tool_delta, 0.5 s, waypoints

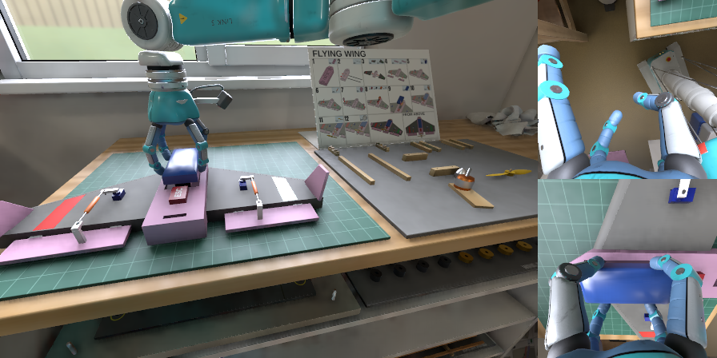R -163 168 399, 0 100 1, -54 1 -84, 81, tips 0 -49 123, 47 0 123, 0 46 123, -45 0 123. L -392 38 22, 0 100 0, 65 0 76, 26, tips 0 20 123, 96 0 108, 0 -19 123, -93 0 111. Base. Head -36 28. Camera 234, 0 46 89, 100 0 0

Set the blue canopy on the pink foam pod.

R500500505506502500485t500503500i494499500m501496500r505499500 L500500500500500500499t500500500i500500500m500500500r497500497 B500500500 E501500
